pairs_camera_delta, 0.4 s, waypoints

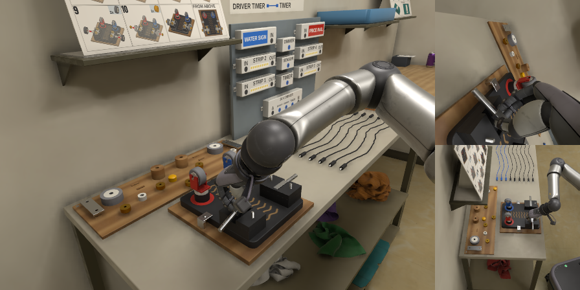R 38 123 581, 22 80 56, -73 -24 64, 7, tips 11 30 104, 19 49 105, 4 49 106, -9 36 47. Base. Camera 426, -5 -91 -40

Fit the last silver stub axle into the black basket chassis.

position x=+0 y=+8 z=+4 rotation rx=+0.1 ry=+0.1 rz=+0.2 grip=-7 thumb thumb_x=+1 thumb_y=+18 thumb_z=-7 index index_x=-1 index_y=-9 index_z=-3 middle middle_x=+0 middle_y=-10 middle_z=-5 ring ring_x=+0 ring_y=+0 ring_z=+0 | base forward=+0 left=+0 turn_left=+0.0
